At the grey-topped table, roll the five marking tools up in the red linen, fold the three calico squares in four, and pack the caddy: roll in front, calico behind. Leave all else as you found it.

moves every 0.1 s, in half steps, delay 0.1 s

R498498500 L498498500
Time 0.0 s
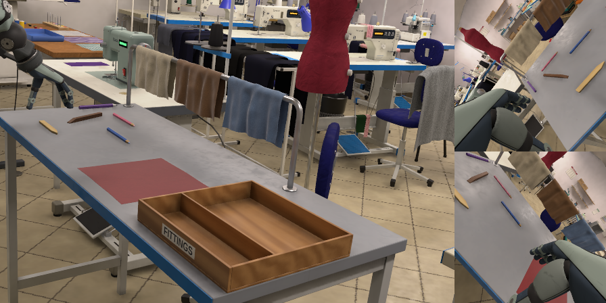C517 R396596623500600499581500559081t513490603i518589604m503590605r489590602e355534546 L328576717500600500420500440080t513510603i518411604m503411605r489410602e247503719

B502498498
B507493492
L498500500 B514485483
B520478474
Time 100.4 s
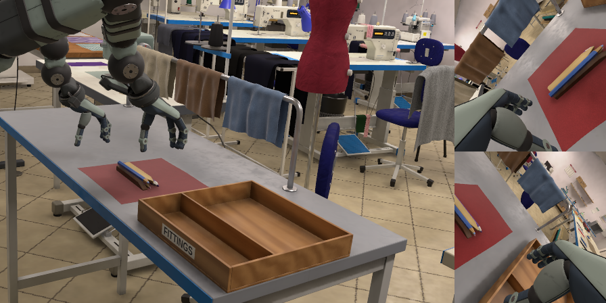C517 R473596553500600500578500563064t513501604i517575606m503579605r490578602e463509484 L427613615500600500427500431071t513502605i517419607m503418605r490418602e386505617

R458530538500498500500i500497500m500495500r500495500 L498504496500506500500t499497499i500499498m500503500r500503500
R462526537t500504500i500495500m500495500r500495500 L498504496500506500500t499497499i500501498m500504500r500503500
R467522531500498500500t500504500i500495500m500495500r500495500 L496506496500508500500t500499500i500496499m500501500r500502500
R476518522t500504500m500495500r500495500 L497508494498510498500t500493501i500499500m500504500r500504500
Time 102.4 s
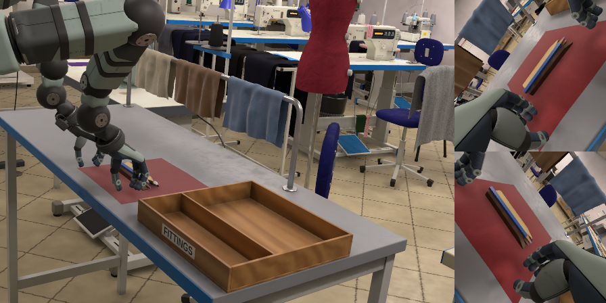C517 R455627570500600500575500566019t513526603i517555604m504559605r490558602e465527521 L427627611500600500414500448026t513481604i518442605m504442605r490442602e390516621

Rt500494502i500503501m500499501 Lt500498500i500500501m500501500
L498500500t500497500i500501500
Lt500501500i500499500
Lt500501500m500499500
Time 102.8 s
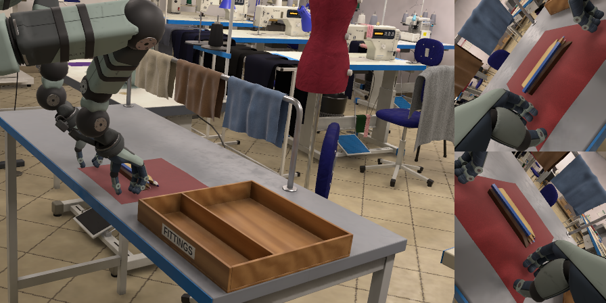C517 R455628570500600500576500566024t513522605i517557605m504558605r490558602e465527521 L427627611500600500414500448022t513478604i518443605m504443605r490442602e390517621

Li500499500
hold
R496496500
hold
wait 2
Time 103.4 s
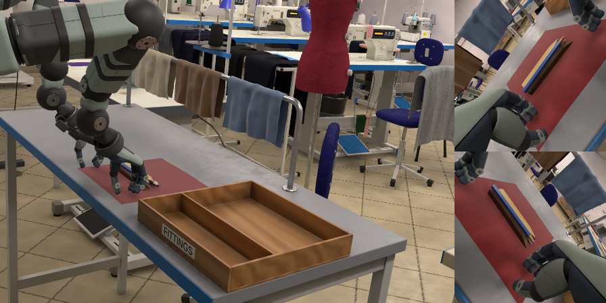C517 R455628570500600500576500566024t513522605i517557605m504558605r490558602e465527521 L427627611500600500414500448024t513479604i518443605m504442605r490442602e390517622

R498502500 L498500498
R496508498 L498506500
R496514498 L500512500
R496516498 L500514500
R496514500 L500512500
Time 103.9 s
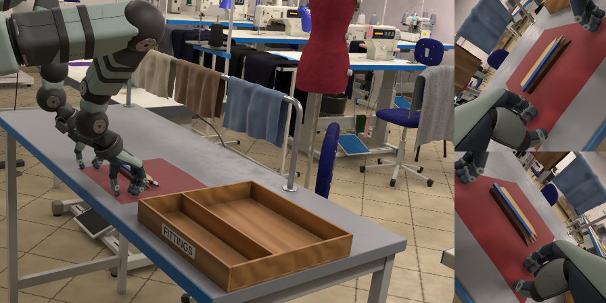C517 R454630569500600500576500566024t513522605i517557605m504558605r490558602e465529522 L427629611500600500414500448024t513479604i518443605m504442605r490442602e391519622

R496508500 L498508500
hold
R498506498
Ri501500500
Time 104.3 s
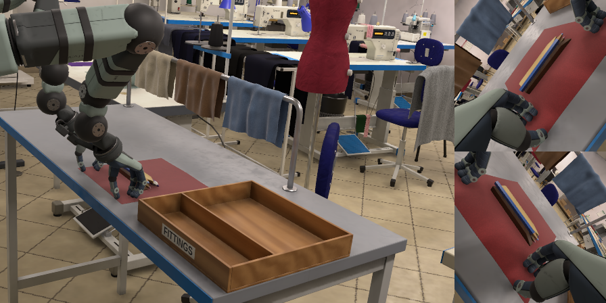C517 R454631569500600500576500566023t512522605i518557605m504558605r490558602e465530522 L427630611501600500414501448023t513479604i518443605m504443605r490442602e391519622

R498504498t501499500 Li500499501m500500501
L496504500
Rm499500500 Li500498501
hold
Ri500501500
hold
Rt500499500 Li500497500m499499500
hold
Rr500498500 L498504500t500498500i500499500m500501500r500502500
R498502500t501508498i500497499m501498499r500495500 Lt500493499i500504500m500502500r500505500
R500504500t502519495i499491498m501495499 Lt501483496i500510498m500505499r500507500
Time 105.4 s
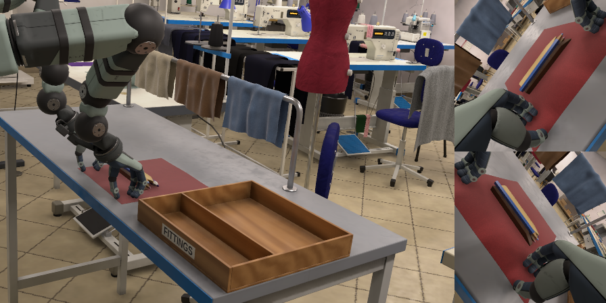C517 R454631569500600500576500565024t512521604i518557605m503557605r490557602e465529522 L427630611500600500414500448022t513478604i517444605m503443605r490443602e391519622

Rt503529488i499484495m501492497 L498504500t503473489i499516494m500508497
R500502500t503527487i499484494m500491497r500498500 L498504500t504471486i499518493m501510497r500505500
Rt502518490i500487495m500492497r500497500 L500502500t502482491i500512495r500504500
R500502500t502516492m500495499r500497500 L500500502t499515506i501492503m500495503r500499500
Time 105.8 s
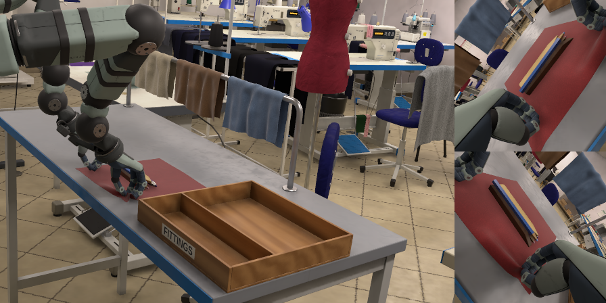C517 R455631570500600500576500566000t514540599i517549603m504549602r490553602e465530522 L428630611500600500414500448000t513458598i517453602m504452602r490450602e391520622

Ri500487495m500496499r500497500 L500502502t500515507i501494503m499495503
R500502500t503517491i499486495m500495499r500497500 Lt500506503i499498501m499498501r500501500
R502504502i499485495m500495499r500497500 L502504502t500505502i500495502m500497502r499500500
Rt503518490i499484494m500494498r500497500 Lt500502501i500499501m500501501r500502500
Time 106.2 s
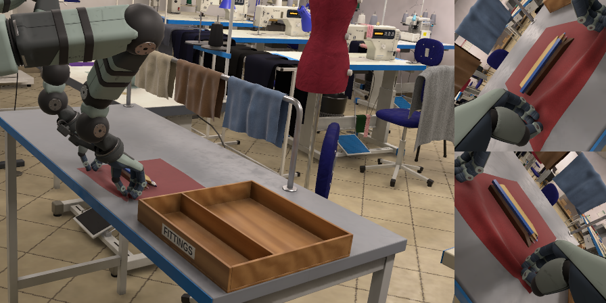C517 R455631570500600500575500566000t514540600i518549603m503547603r490549602e465530522 L428630611500600500414500448003t513467603i517452604m503451604r490450602e391519622

R502504502t503519489r500497500 L502504502t500497500m500499501r500503500
Rt502520489i497485494m500495499 Lt502484494i500506498m500503499
R500504500i495486494m501494498r500498500 L500504502t504473486i499513494m500506497r500503500
R500504500t502519489r500498500 L500504502t504473484i499514493m500507497r500502500
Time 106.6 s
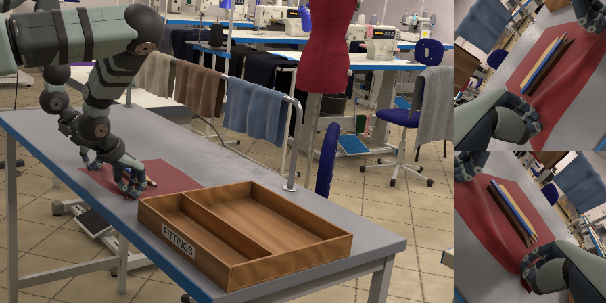C517 R456631571500600501576500565000t514542600i522546604m503545603r490546602e465530521 L429630612500600500414500448000t513461602i517454604m503453603r490453602e391519622

Rt503520488i496485493m501494498r500498500 Lt504479487
R500504498i497483493 L498502502r500501500
R498500500500500500500i498482492 L500500500500500500500t502510505i503497502m500498503r500502500
Ri500481491r500499500 Lt502507505i504499502m501501503r500505500
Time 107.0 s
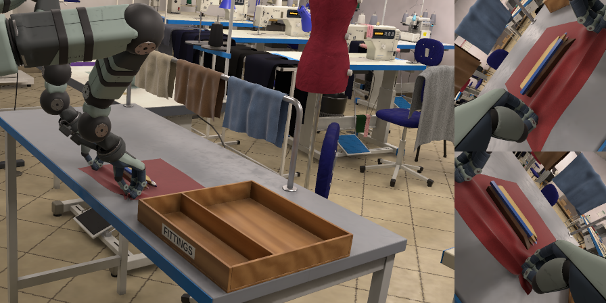C517 R456631571500600501575500566000t512542600i517549605m503545603r490544602e465529521 L429630612500600500414500448000t511457600i514453603m503455603r490454602e390519622

Rt504520488i499480491m501493497 Lt502505504i503500502r500505500
Rr500499500 Lt501500502i501502501m500504501r500505500
Lt500497500i500504500m500504500r500504500
Rt503521487r500499500 Lt500500501i500501500m500498500r500496500
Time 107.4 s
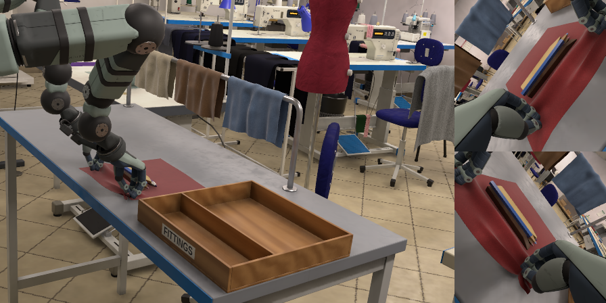C517 R456631571500600501576499565000t514542600i519548605m504545604r490543602e465529521 L429629612501600500414501448000t512464605i517454605m503457605r490460603e390519622

Rm500492496 L494500497t500507500i500498500m500493500r500490501
L494498497t501504500i500501500m500497500r500495500
Rr500499500 L494496497t501508499i500499500m500497500r500495500
L494494495500500498500t500504499i501500500m500501500r500500499
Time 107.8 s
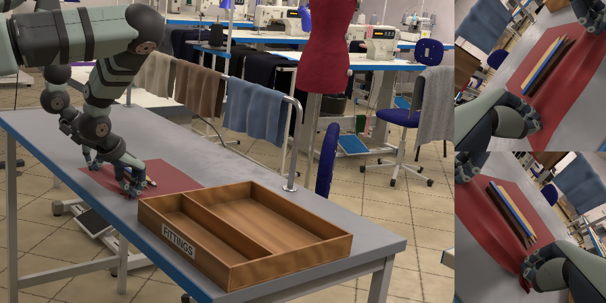C517 R456631571500600501576499565000t513543600i519548605m503543603r490542602e465529521 L429629612500600500414500448001t513467605i517454606m503453605r489453603e390519622

Rt504521487i497480490 L494496495502500498500t500504500i500496500m500497500r500496499
L496498496502500498500t500501500i500498500m500498500r500498500
L496500496502500496500t500503500i500495500m500495500r500495500
Ri497482491r500499500 L494500497502500496500t500501500i500498500m500498500r500498500
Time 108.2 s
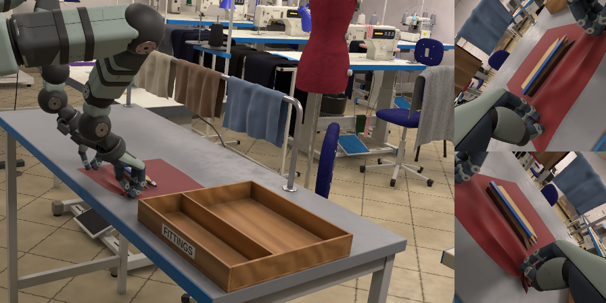C517 R456631571500600501576499566000t513546599i519546605m502543603r490541602e465529522 L428629611502600501414502448007t513471604i518451605m503451605r490451602e391519621

L494500497502500496500t500504500i500495500m500496500r500495500
L494500495t500501500i500499500m500499500r500499500
L496502496502500498500t500504500i500496500m500496500r500496500
L498504498t500507500i500494500m500493500r500494500
